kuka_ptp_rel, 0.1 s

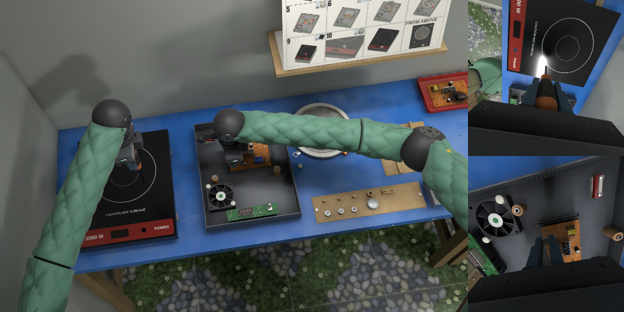R joints 63 6 -78 77 -118 93 -15, 781 197 68, -1 -1 -100, 99 -12 0, 13. L joints 60 62 -56 100 77 -99 116, 772 470 246, 0 0 -100, 99 -12 0, 29. Torso joints 768. Base. Camera 104 317 1415, 46 -8 -89, -26 -96 -5

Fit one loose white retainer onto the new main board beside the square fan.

R: GRIP(0.0)
L: GRIP(0.0)
